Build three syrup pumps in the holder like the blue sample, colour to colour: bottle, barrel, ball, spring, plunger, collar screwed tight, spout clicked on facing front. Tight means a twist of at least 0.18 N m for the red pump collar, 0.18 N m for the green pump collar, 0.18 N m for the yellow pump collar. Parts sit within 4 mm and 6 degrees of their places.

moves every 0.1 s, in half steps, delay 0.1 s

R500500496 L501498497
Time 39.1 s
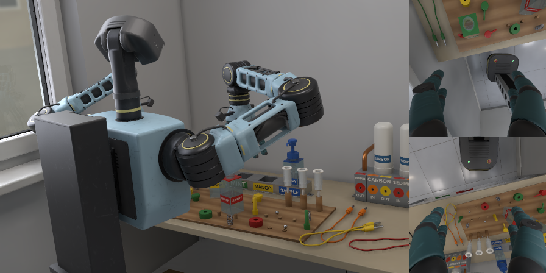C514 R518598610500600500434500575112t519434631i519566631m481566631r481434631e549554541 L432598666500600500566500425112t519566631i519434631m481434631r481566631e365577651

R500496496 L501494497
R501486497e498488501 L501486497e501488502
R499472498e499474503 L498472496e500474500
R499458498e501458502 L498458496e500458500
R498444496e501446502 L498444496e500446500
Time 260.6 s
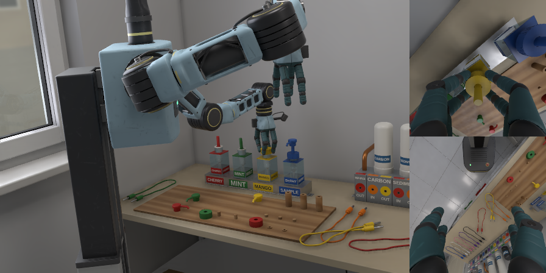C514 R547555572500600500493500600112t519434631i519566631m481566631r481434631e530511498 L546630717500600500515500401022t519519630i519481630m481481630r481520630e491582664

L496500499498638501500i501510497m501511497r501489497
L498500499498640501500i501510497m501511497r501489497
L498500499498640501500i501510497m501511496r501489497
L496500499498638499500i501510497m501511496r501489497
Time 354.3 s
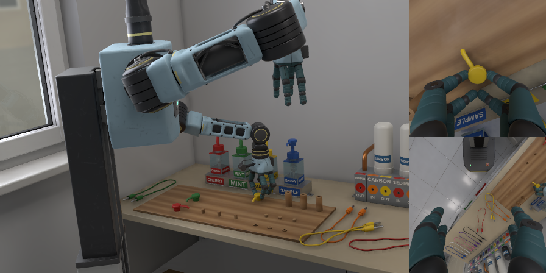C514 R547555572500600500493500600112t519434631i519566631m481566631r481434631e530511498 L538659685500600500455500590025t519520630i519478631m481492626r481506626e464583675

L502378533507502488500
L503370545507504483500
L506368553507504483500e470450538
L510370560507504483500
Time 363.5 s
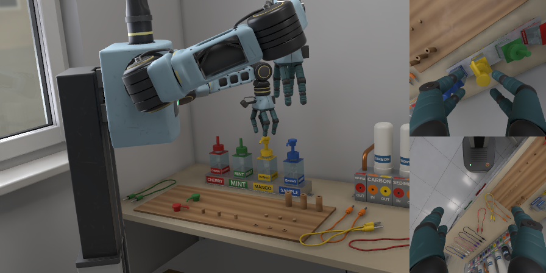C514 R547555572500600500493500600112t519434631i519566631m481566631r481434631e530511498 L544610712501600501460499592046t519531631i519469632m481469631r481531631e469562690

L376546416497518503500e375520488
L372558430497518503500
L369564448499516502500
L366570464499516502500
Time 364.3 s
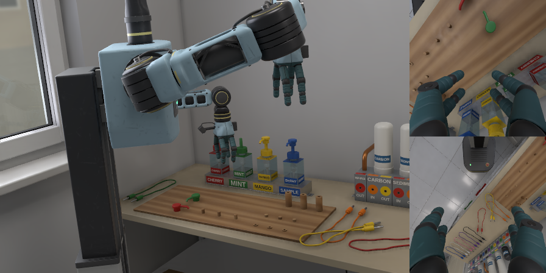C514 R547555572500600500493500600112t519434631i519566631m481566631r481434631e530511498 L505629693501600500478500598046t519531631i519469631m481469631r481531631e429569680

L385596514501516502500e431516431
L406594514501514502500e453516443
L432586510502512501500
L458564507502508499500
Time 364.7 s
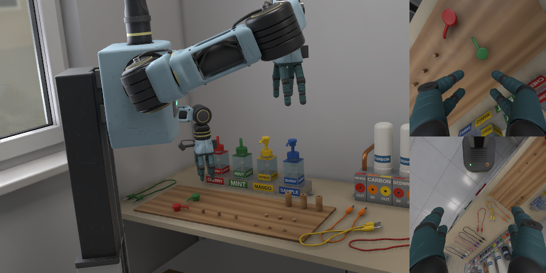C514 R547555572500600500493500600112t519434631i519566631m481566631r481434631e530511498 L486644695500600499487501599046t519531631i519469631m481469631r481531631e417571670

L478538503
hold
hold
hold
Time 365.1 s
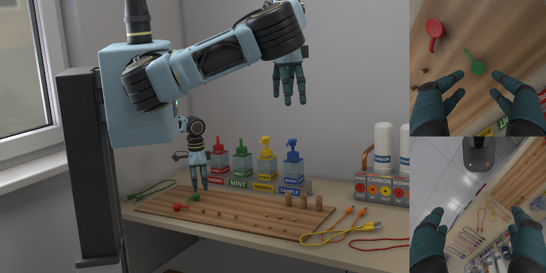C514 R547555572500600500493500600112t519434631i519566631m481566631r481434631e530511498 L481652696500600500490500600046t519531631i519469631m481469631r481531631e415572667

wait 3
L500498500
L502498499
hold
hold
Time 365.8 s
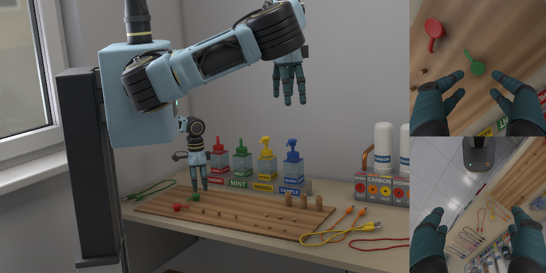C514 R547555572500600500493500600112t519434631i519566631m481566631r481434631e530511498 L481653697500600500490500600046t519531631i519469631m481469631r481531631e415572667

hold
L499522498
L501544498
L501552498
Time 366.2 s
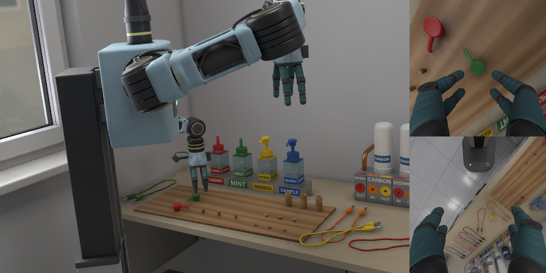C514 R547555572500600500493500600112t519434631i519566631m481566631r481434631e530511498 L482654697500600500490500600046t519531631i519469631m481469631r481531631e416572667

L499544498
L499526496
L497514497
hold
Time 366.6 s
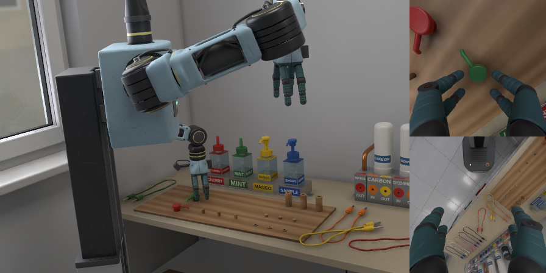C514 R547555572500600500493500600112t519434631i519566631m481566631r481434631e530511498 L482661696500600500490500600046t519531631i519469631m481469631r481531631e418575667

L498500499t500495500i500505500m500506500r500494500
Lt500489500i500511500m500512500r500488500
Lt500489500i500511500m500512500
Lm500507500r500493500
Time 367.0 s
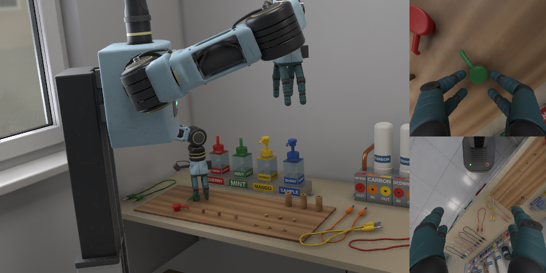C514 R547555572500600500493500600112t519434631i519566631m481566631r481434631e530511498 L482661696500600500490500600034t519525631i519475631m481475631r481524631e418575667

Li500505499m500505499r500495499
Lt500494498i500511497m500509497r500491497
Lt500490496i500516494m500514494r500486494
Lm500512495r500488495
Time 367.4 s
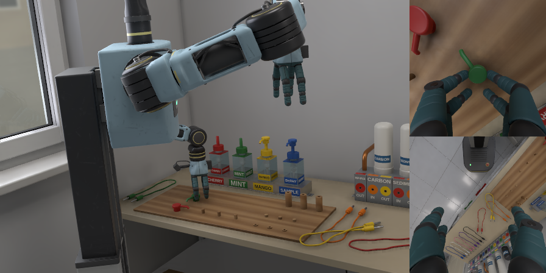C514 R547555572500600500493500600112t519434631i519566631m481566631r481434631e530511498 L482661696500600500490500600027t519521631i519478631m481484630r481516629e418575667

Lt500489497i500518495m500510497r500490497
Li500517495m500505499r500495499
hold
Li500517494
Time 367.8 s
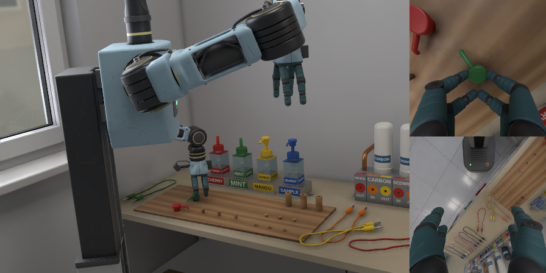C514 R547555572500600500493500600112t519434631i519566631m481566631r481434631e530511498 L482661696500600500490500600026t519520631i519479631m481493627r481507627e418575667

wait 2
L502464501
L508430506501498498500
L525400522502494493500
L543388537500490487500
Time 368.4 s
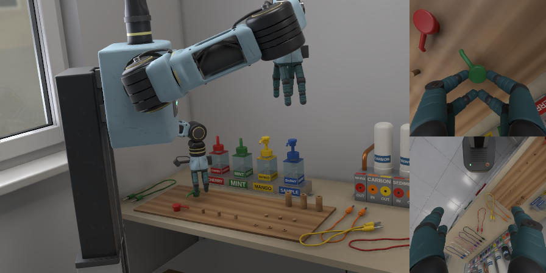C514 R547555572500600500493500600112t519434631i519566631m481566631r481434631e530511498 L483655697501600501490500599026t519520631i519479631m481493627r481507627e417573668

L561384550502488485500
L573386559501488483500e531498532
L580390563503488482500
L581394567503488482500
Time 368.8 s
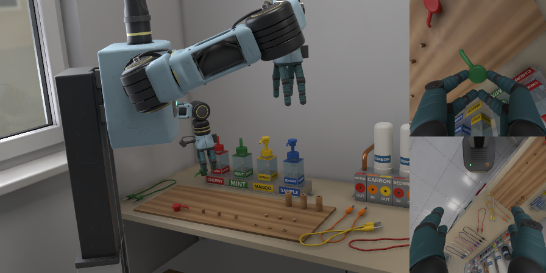C514 R547555572500600500493500600112t519434631i519566631m481566631r481434631e530511498 L493638705509600502483500599026t519520631i519479631m481493627r481507627e418571671

L584396569503488482500
L584400570505488482500
L587404574505486482500
L589408573505486484500
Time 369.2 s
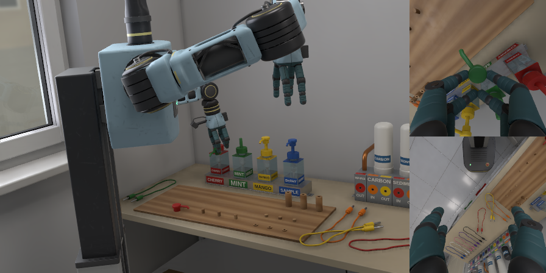C514 R547555572500600500493500600112t519434631i519566631m481566631r481434631e530511498 L506621717518598504477500597026t519520631i519479631m481493627r481507627e427570678

L592414576505486484500
L590424575505488484500
L573456561506490486500
L553486544505492488500
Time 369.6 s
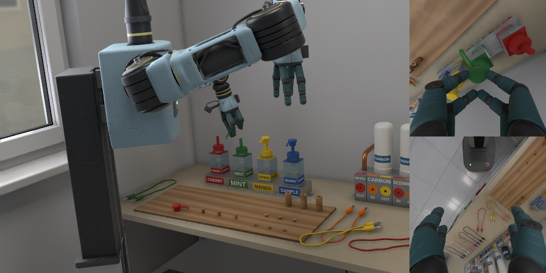C514 R547555572500600500493500600112t519434631i519566631m481566631r481434631e530511498 L522608729526596508470501595026t519520631i519479631m481493627r481507627e439565687

L528504525
hold
hold
L499500498502500499500
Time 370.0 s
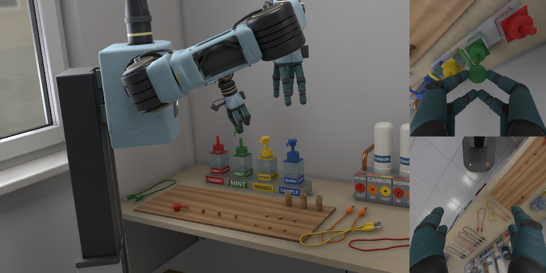C514 R547555572500600500493500600112t519434631i519566631m481566631r481434631e530511498 L527608734529595510467501594026t519520631i519479631m481493627r481507627e445563690

L499500496
L499500496502500499500
hold
hold
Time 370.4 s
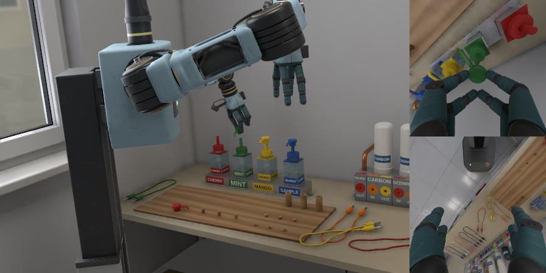C514 R547555572500600500493500600112t519434631i519566631m481566631r481434631e530511498 L527609734529595510467500594026t519520631i519479631m481493627r481507627e445563690

L492512494
L487524491501498498500
L487530491
L490524495
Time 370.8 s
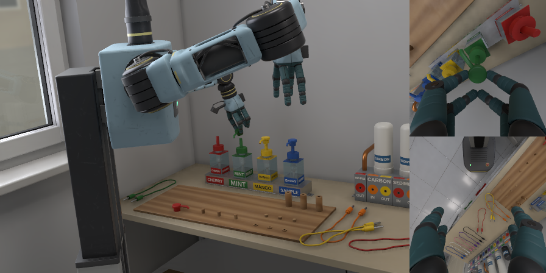C514 R547555572500600500493500600112t519434631i519566631m481566631r481434631e530511498 L526611733530595511467500594026t519520631i519479631m481493627r481507627e444564689

L495514497500500500500
L499508498
L504502499
L506500500499500502500
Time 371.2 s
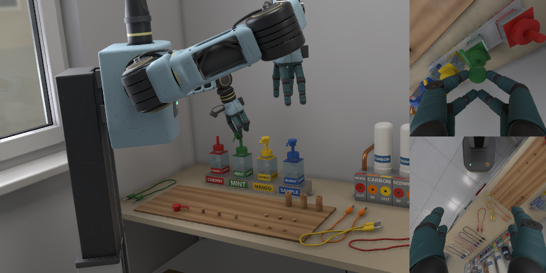C514 R547555572500600500493500600112t519434631i519566631m481566631r481434631e530511498 L526614733530595511467500594026t519520631i519479631m481493627r481507627e443565688

L508502500495500512500
L510506499491500526500
L513506500488500535500
L509506503486500538500
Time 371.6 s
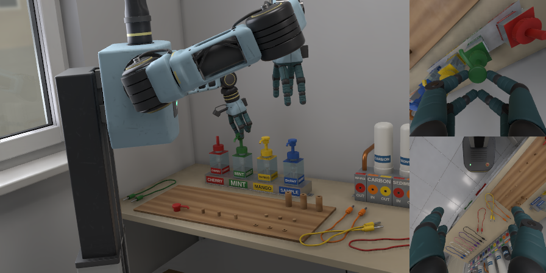C514 R547555572500600500493500600112t519434631i519566631m481566631r481434631e530511498 L528615733523597508467500594026t519520631i519479631m481493627r481507627e447562690

L504504505488500535500
L499500504492500528500e568472511
L497498503495500518500
hold
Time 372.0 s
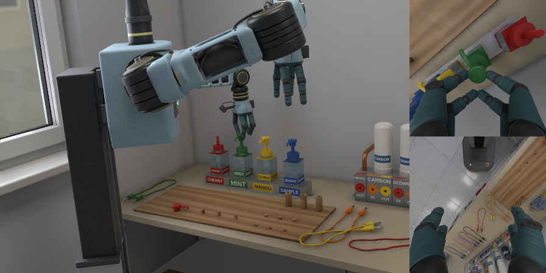C514 R548555572500600500493500600112t519434631i519566631m481566631r481434631e530511498 L529617734504600501467500594025t519520631i519479631m481493627r481507627e459555694

hold
hold
L499498496
hold
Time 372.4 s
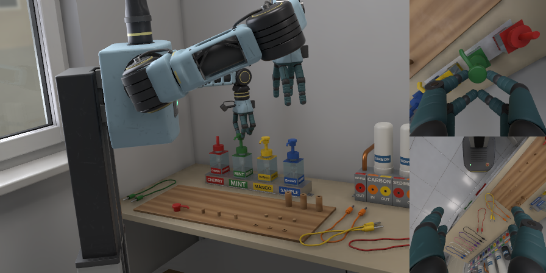C514 R547555572500600500493500600112t519434631i519566631m481566631r481434631e530511498 L528616734501600501467500594025t519520631i519479631m481493627r481507627e462554694

hold
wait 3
L494498495
hold
L494496495
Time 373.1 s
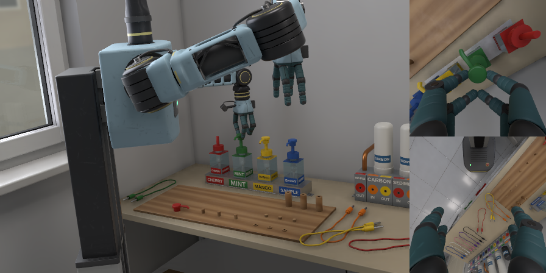C514 R547555572500600500493500600112t519434631i519566631m481566631r481434631e530511498 L528617734501600501467500594025t519520631i519479631m481493627r481507627e462554694

hold
hold
hold
L499504498t500487496i500522491m500507497r500494497
L501508498t500477490i500536481m500520488r500481488
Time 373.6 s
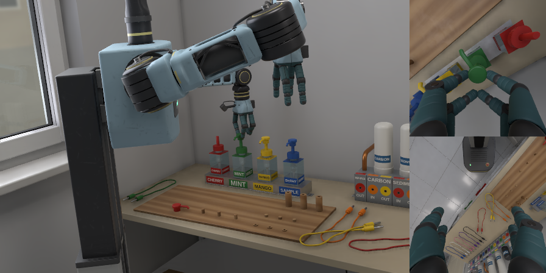C514 R547555572500600500493500600112t519434631i519566631m481566631r481434631e530511498 L528616734501600501467500594025t519520631i519479631m481493627r481507627e462554694

Lt500465480i500549462m500533472r500467472
L499504498t500461475i500553453m500537464r500463464
L498508499t500461474i500553451m500537463r500463463
L496518499
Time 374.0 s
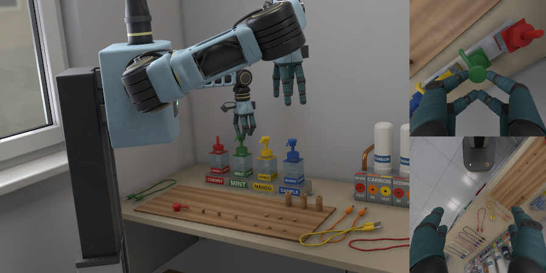C514 R547555572500600500493500600112t519434631i519566631m481566631r481434631e530511498 L529617734501600500467500594023t519519630i519480631m481495626r481505626e463555694

L497526497t500462475r500463464
L497532497
L498532499
hold
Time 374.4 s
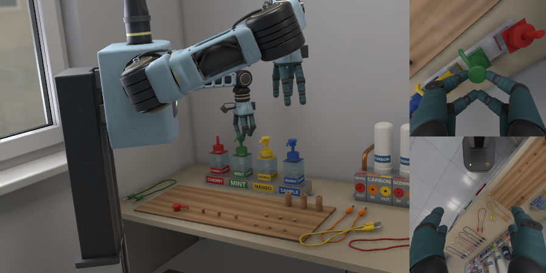C514 R547555571500600500493500600112t519434631i519566631m481566631r481434631e530511498 L529618734501600501467500594023t519518629i519479631m481495626r481504625e464556693

hold
L499526502t500461475i500553453
L499512502
L498496501
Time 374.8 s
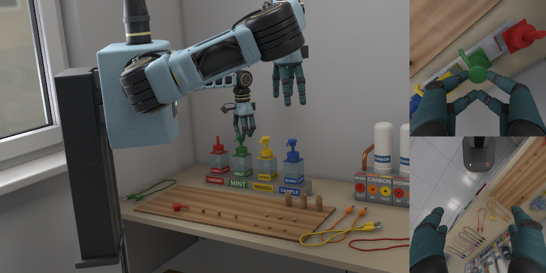C514 R547555571500600500493500600112t519434631i519566631m481566631r481434631e530511498 L529618734501600501467500594023t519519629i519480630m481495626r481504625e464556693

L498486501
L498482501
L498482499
hold
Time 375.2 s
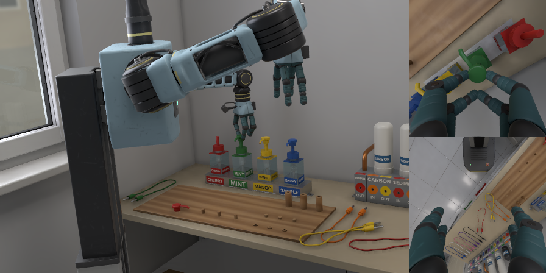C514 R548556573500600500493500600112t519434631i519566631m481566631r481434631e530511498 L529618734501600500467500594023t519519629i519480630m481495626r481504625e463555694

hold
hold
hold
hold
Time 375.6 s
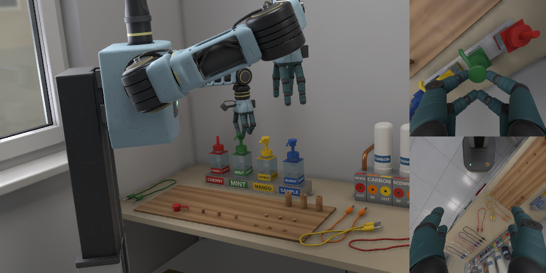C514 R547555572500600500493500600112t519434631i519566631m481566631r481434631e530511498 L529616734501600501467500594023t519519629i519480631m481495626r481504625e462554694

hold
hold
hold
L495502497t499463477i500552456m500536466r500465467
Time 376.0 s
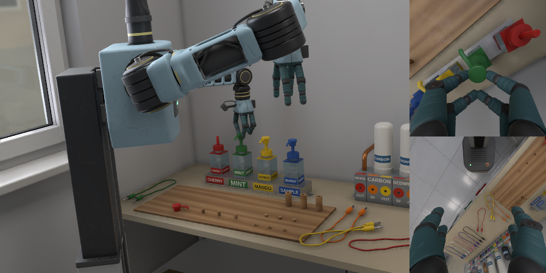C514 R547555572500600500493500600112t519434631i519566631m481566631r481434631e530511498 L529616734501600500467500594023t519519629i519480631m481495626r481504625e462554694

L497510497t499472486i500542474m500527479r500473480
L497510497t500490496i500516494m500510494r500490494
Lt501501500i500499500m500499500r500501500
Lt501503500i500497500m500497500r500503500
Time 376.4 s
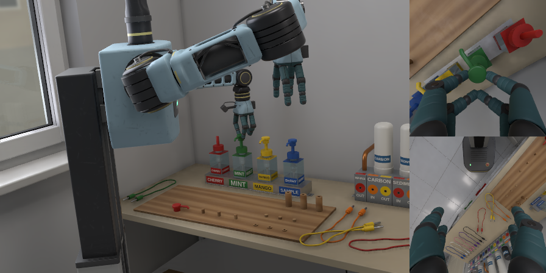C514 R547555572500600500493500600112t519434631i519566631m481566631r481434631e530511498 L529618734501600500467500594024t518519629i519479631m481495626r481505626e463555694

Lt500505500i500496499m500496500r500504500
Lt500511501i500491500m500483503r500517503
Lt500511501m500481504r500519504
Lt500505501i500496500m500482504r500518504
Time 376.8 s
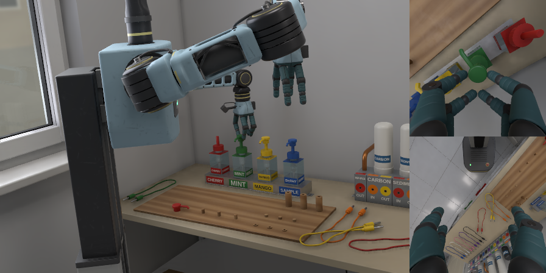C514 R547555572500600500493500600112t519434631i519566631m481566631r481434631e530511498 L529618734501600501467500594034t519525630i519474631m481489627r481510627e463555694

Li500499500m500489502r500511502
Lm500494501r500506501
L494494495t500501501i500499501m500496501r500505501
L490474488500494500500i500499500
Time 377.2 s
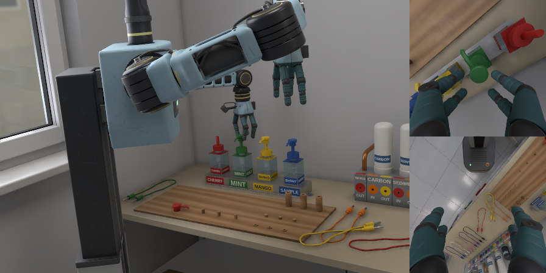C514 R547555572500600500493500600112t519434631i519566631m481566631r481434631e530511498 L529618734501600501467500594044t519530631i519470631m481472631r481527630e463555694

L482452476500486500500m500498500
L470448451500474500500e447470510
L459456427498464501500e433498500
L449474409499456502500
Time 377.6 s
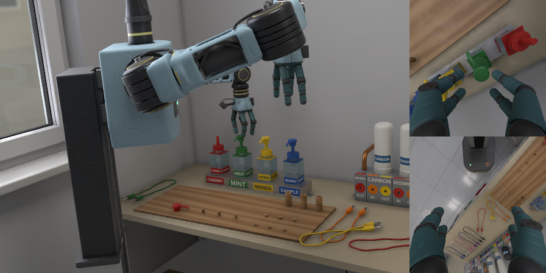C514 R547555572500600500493500600112t519434631i519566631m481566631r481434631e530511498 L527613732501600501461500592047t519532631i519469631m481470631r481531631e458551695

L444488404499452502500
L439504404501448502500
L438514406500448500500
L434522407500448500500
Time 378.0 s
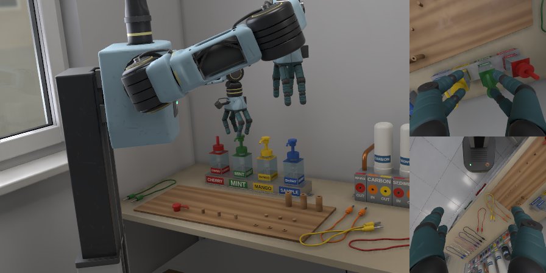C514 R547555572500600500493500600112t519434631i519566631m481566631r481434631e530511498 L520610717501600501440500580047t519532631i519469631m481469631r481531631e446558692

L431528410498448501500
L430534415498448501500
L427540418498448501500
L424544423498448501500
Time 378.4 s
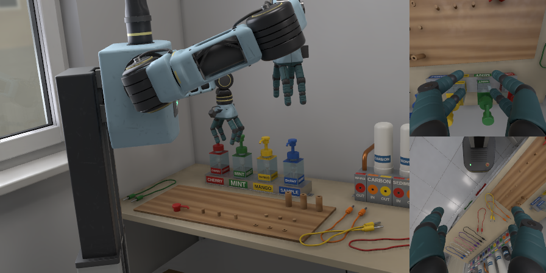C514 R547555572500600500493500600112t519434631i519566631m481566631r481434631e530511498 L509614703501600501420500560047t519532631i519469631m481469631r481531631e435568684

L422546428498448501500
L419548435498450501500
L417550442498450501500
L415554448499450502500e432522406
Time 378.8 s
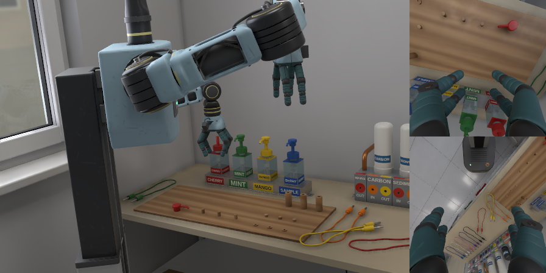C514 R547555572500600500493500600112t519434631i519566631m481566631r481434631e530511498 L497622691501600501406500534047t519532631i519469631m481469631r481531631e423574672

L413556453499450502500
L410558458501450502500
L409560463500450500500
L409560469500450500500e455506386
